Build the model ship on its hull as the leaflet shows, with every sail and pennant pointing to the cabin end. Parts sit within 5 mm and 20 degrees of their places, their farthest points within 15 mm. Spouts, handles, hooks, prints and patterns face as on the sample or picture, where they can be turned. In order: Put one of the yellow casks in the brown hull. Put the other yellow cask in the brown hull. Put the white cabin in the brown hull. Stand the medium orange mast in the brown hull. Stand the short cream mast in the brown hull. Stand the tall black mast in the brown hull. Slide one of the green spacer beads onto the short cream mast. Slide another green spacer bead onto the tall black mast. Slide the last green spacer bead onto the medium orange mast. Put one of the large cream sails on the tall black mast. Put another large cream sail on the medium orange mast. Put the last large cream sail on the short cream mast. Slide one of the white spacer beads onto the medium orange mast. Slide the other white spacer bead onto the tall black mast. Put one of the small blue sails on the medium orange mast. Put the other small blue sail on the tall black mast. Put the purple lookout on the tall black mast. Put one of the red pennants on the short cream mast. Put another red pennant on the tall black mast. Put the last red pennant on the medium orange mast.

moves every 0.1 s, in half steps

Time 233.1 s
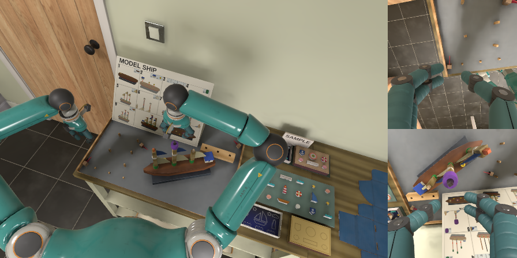C557 R501686368504599512407499536037t500472645i512527647m488527647e565642328 L409713375500600500586500449027t500522645i512478646m488478647e350662328

R565540573496464495500e526534505
R582534561497464498500e539536495
R594522547497464498500e546534484
R602514538497462498500e546528477
R605512530497462498500e543526473
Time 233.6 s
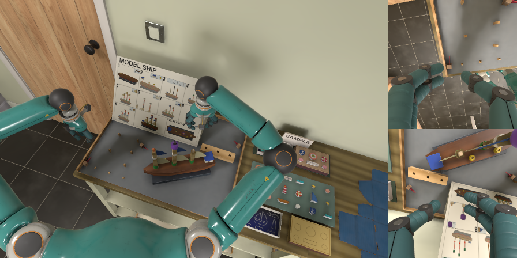C557 R523694382502600508400502503037t500472645i512527647m488527647e574651327 L409713375500600500586500449027t500522645i512478646m488478647e350662328

R604514527498464496500e539524473
R603520524496464495500e534526477
R602524523497462498500t500504500i500496500m500496500e530524479
R602534523497462498500t500502500i500498500m500498500e527524480
R597544523497464498500t500506499i500495499m500495499e523522484
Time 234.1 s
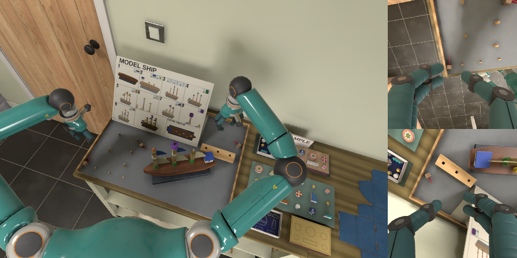C557 R551700388501600505405503469033t500475645i512525647m488525647e583657320 L409714375500600500586500449027t500522645i512478646m488478647e350662328

R588554522497464498500t500501500i500499500m500499500
R581568519497462498500t500504499i500496499m500496499
R568580516497462498500t500500501i500499500m500499500
R560588515498464499500t500503500i500498500m500498500
R545596512497464501500t500499501i500501501m500501501
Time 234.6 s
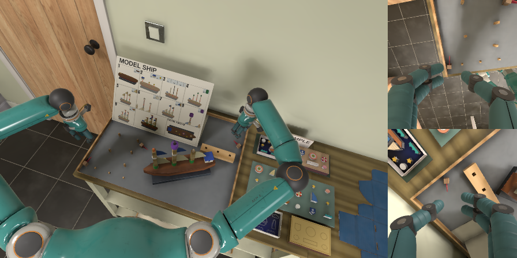C557 R573722393500600502422502437026t500478645i512522646m488522646e588665319 L409713375500600500586500449027t500522645i512478646m488478647e350662328

R532602509497464501500i500500501m500500501
R520598506497464501500t500499500
R511588505498466499500e500524512
R505570503500478500500e498516511
R502550501500492500500e497510508
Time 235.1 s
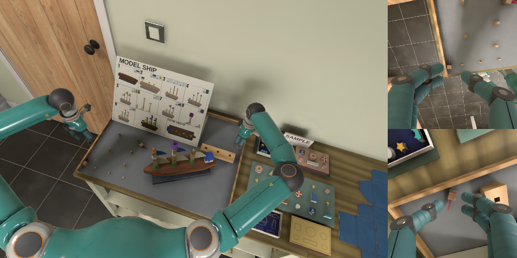C557 R577745394500600500442499419027t500477645i512522647m488522647e588672321 L409714375500600500586500449027t500522645i512478646m488478647e350662328

R501526498
hold
hold
hold
R500504500
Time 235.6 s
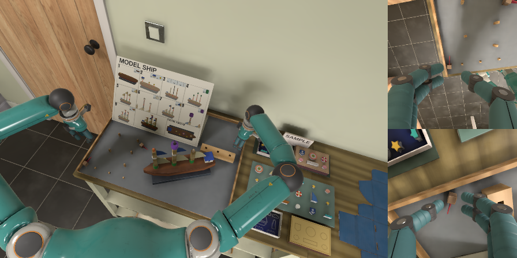C557 R577746394500600500442500419027t500477645i512522647m488522647e588673322 L409713375500600500586500449027t500522645i512478646m488478647e350662328

R502508501
R502514501
R500518500
R500520500
R500520500
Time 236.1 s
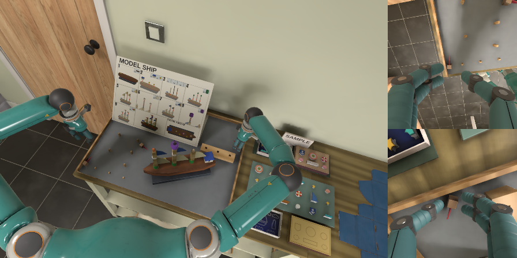C557 R578750394500600500442500419027t500477645i512522647m488522647e588674322 L409713375500600500586500449027t500522645i512478646m488478647e350662328

R500512500
R500504500
hold
Rt500505500i500494499m500494499
hold
Ri500494500m500494500
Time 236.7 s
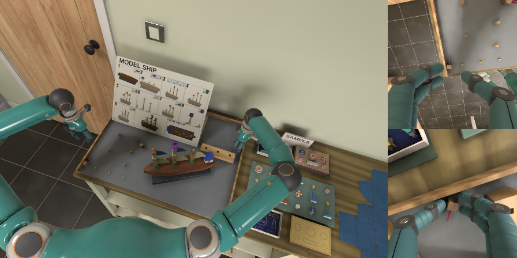C557 R578752394500600500442500419020t500481645i512518647m488518646e588675322 L409713375500600500586500449027t500522645i512478646m488478647e350662328

Rt500505500i500495500m500495500
Ri500495500m500495500
Rt500504500i500495500m500495500
Rt500505500i500495500m500495500
Rt500499500i500495500m500500499
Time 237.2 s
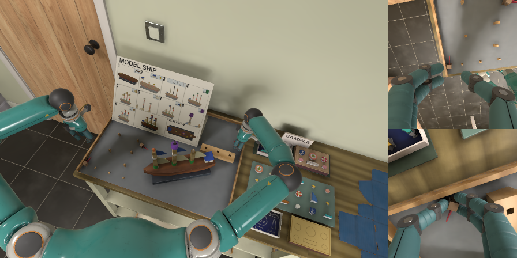C557 R578752394500600500442500419009t500486646i512510647m488513647e588675322 L409713375500600500586500449027t500522645i512478646m488478647e350662328

Rt500499500i500495500
Ri500495500
Rt500505499i500498499m500497500
Rt500509497i500497498m500494499
Rt500507497
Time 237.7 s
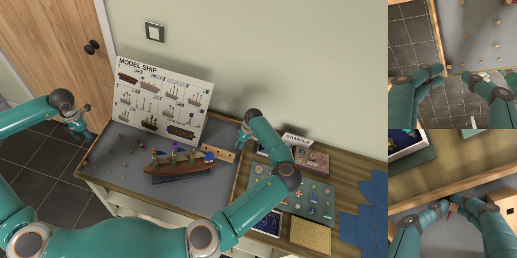C557 R578752394500600500442500419005t500487645i512506646m488513647e588675322 L409713375500600500586500449027t500522645i512478646m488478647e350662328

Rt500506497i500497498m500492497
Rt500507497m500491496
Ri500497498m500490496
Rt500508497i500498499
Rm500490496
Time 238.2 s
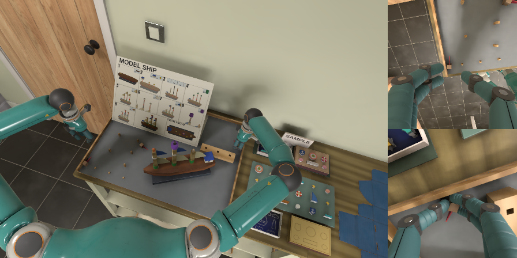C557 R578752394500600500442500419004t500487645i512504645m488513647e588675322 L409713375500600500586500449027t500522645i512478646m488478647e350662328

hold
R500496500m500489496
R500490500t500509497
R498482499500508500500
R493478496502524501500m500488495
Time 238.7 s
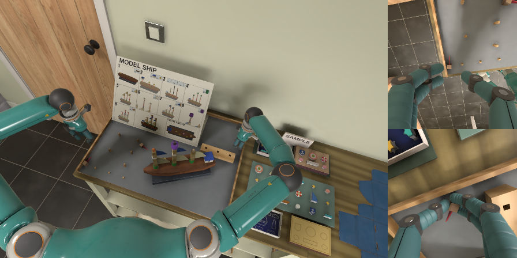C557 R577749394500600500438500421004t500488645i512504645m488513647e588674322 L409713375500600500586500449027t500522645i512478646m488478647e350662328

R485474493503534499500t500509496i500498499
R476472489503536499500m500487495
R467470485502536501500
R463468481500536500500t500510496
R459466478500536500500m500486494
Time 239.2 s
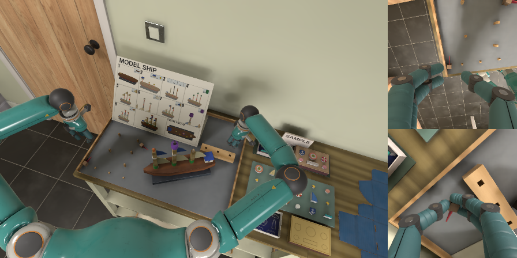C557 R569741390501600502416502446003t500488645i512504645m488513647e589671319 L409713375500600500586500449027t500522645i512478646m488478647e350662328

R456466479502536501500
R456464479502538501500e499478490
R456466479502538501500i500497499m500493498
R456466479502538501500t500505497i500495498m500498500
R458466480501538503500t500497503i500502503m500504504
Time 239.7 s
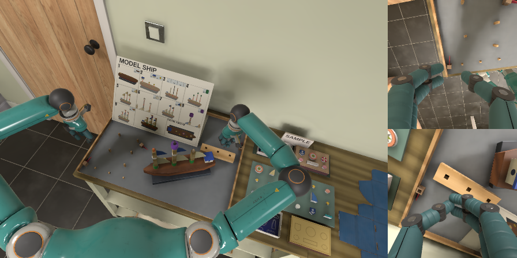C557 R558732385501600504402502478000t500495642i512503644m488504644e590667316 L409714375500600500586500449027t500522645i512478646m488478647e350662328

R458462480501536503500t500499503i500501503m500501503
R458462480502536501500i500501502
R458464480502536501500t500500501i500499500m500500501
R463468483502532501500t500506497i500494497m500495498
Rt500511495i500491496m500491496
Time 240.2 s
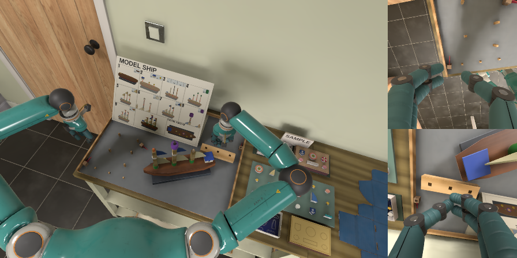C557 R547723380502600506400501509000t500494645i512503646m488504646e589664316 L409714375500600500586500449027t500522645i512478646m488478647e350662328

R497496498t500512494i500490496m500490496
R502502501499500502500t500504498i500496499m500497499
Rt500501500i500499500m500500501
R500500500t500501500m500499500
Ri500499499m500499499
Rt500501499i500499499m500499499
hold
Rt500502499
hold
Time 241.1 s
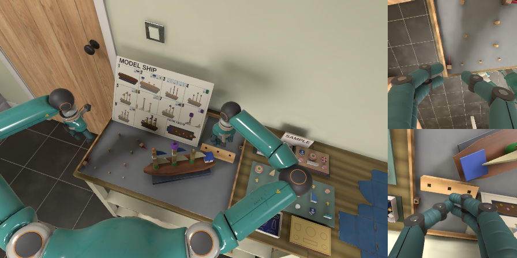C557 R547723380501600505400501509000t500494645i512503646m488504646e589663316 L409713375500600500586500449027t500522645i512478646m488478647e350662328

R508502505500504500500t500496501i500505501m500505501
R520504510497510501500t500480502i500520502m500521502
R534522517497512501500t500472502i500533501m500533501
R546542525497512501500t500471500i500527500m500527500
R559556531497512501500t500480499i500521499m500520499
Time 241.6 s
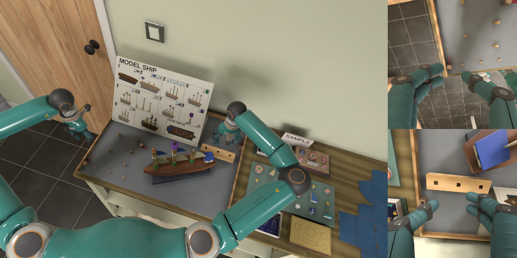C557 R556729384501600503402501518050t500466647i512532648m488533648e589665316 L409713375500600500586500449027t500522645i512478646m488478647e350662328

R569562537499512502500
R570558536499512502500t500496499
R564550534497512501500
R547538526497512501500
R531530518498512499500
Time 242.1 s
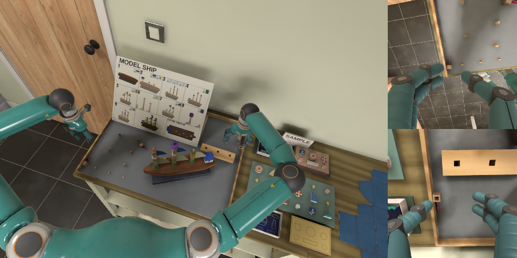C557 R571742392500600500404500529064t500459645i512540647m488540647e588671320 L409714375500600500586500449027t500522645i512478646m488478647e350662328

R516516508500508500500
R505506503
hold
hold
R492502502
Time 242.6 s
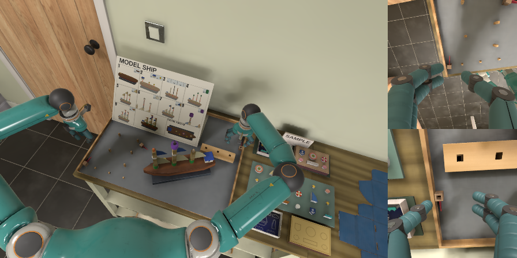C557 R573744393500600500405500532064t500459645i512540647m488540647e588672321 L409713375500600500586500449027t500522645i512478646m488478647e350662328

R488504504e494494506
R485506505
R485506505
R491510503
R496512502
